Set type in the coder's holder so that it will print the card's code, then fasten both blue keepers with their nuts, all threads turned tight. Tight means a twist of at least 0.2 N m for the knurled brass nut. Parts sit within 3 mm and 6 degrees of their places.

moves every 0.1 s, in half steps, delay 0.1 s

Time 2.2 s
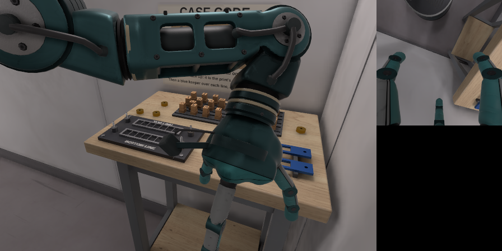C530 R516568310500600500553500585148t500416653i573542653m427542653e461502316

hold
R499500506500496500500t500506500i495497500m505497500
R498498514502490500500t500512500i490494500m510494500
R494496531502478498500t500511500i490494500m510494500
R489494553504462497500t500509500i491495500m509495500
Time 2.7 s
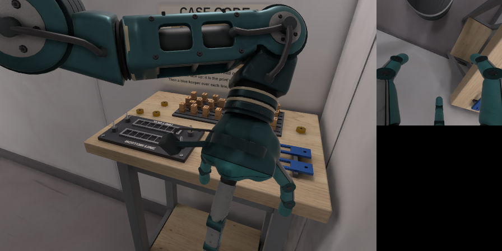C530 R516568314501600501546499589131t500426653i564537653m436537653e459504317

R476494576507448495500t500506500i491495500m509495500
R460490592507436493500t500505500i491495500m509495500
R439488599507428491500t500505500i491495500m509495500
R419486598507424489500t500507500i491495500m509495500
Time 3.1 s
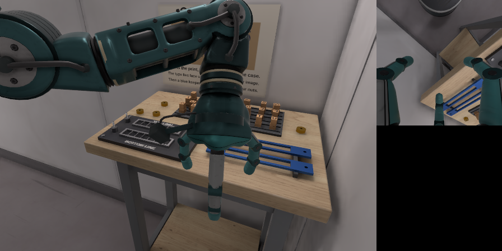C530 R508566332504600507502493600110t500434653i553531653m446531653e444516324

R399484596505422491500t500508500i491495500m510495500
R379484591505418495500t500508500i490494500m510494500
R366482585502412496500t500508500i490494500m510494500
R355482578502408498500t500508500i490494500m510494500
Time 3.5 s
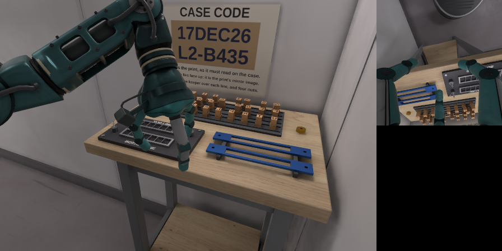C530 R483562351503599512444492583086t500443653i542524653m458524653e421527324

R344480564499406504500t500508500i490494500m510494500
R336478551495406509500t500508500i489494500m511494500
R340478540493402509500t500511500i489494500m511494500
R349480533494396503500t500512500i489493500m511493500
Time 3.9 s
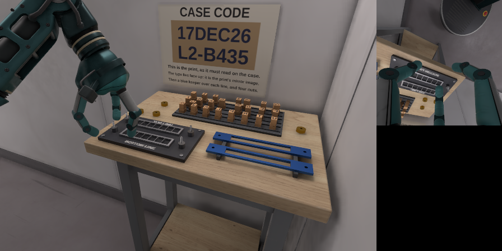C530 R449557363493600507404492528061t500454653i530517653m470517653e403532317

R359480526497390496500t500513500i489493500m511493500
R370478521499386492500t500513499i494497499m506497499
R391480514501398492500t500513499i494497499m506497499
R420484508501422492500t500513500
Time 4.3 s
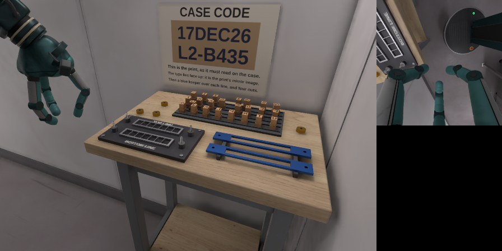C530 R422553367498600500413498451035t500470652i521512652m479512652e395533306

R455492504501454496500t500503499i493496498m507496498
R481498504502482500500t500511495i481489491m519489491
R496502503502496502500t500503500i500500501m500500501
Rt500509497i493496496m507496496
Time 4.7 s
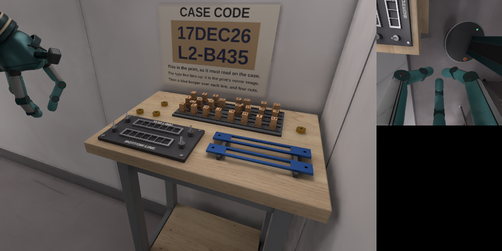C530 R416551367501600500425501434009t500481650i508505648m492505648e395533303

Rt500496503i510506505m490506505
Rt500498502i507504503m493504503 B500500497
B500500488
Ri503502501 B500500475
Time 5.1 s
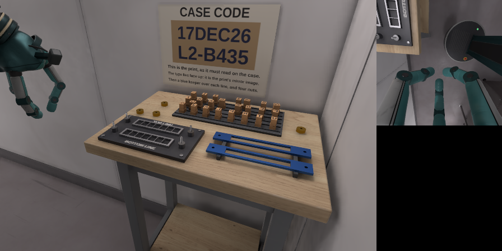C530 R417552367500600500424500435023t500479652i517510652m483510652e395533303

R502500500 B500500462
B500500451
B500500442
B500500434
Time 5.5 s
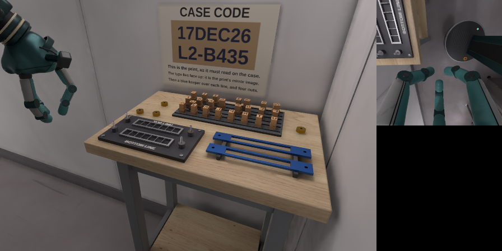C530 R427552362500600500416500446025t500479653i518510652m482510653e397533301

R500500498 B500500428
B500500424
B500500421
B500500421
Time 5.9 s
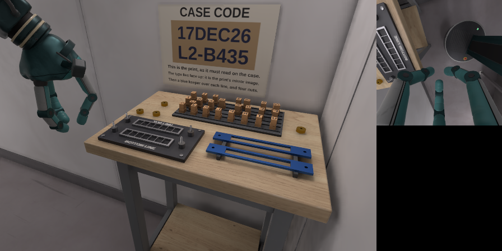C530 R442552350500600500406500466025t500479653i518510652m482510653e399533298

B500500424
B500500428
B500500433
B500500441
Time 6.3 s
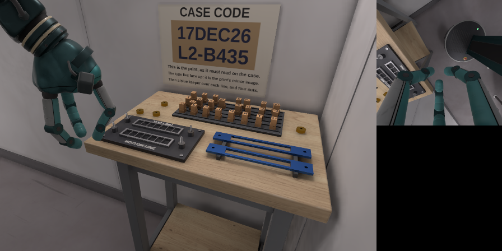C530 R454552336500600500401500487025t500479653i518510652m482510653e401533295

B500500451
B500500462
B500500473
R500500502 B500500485
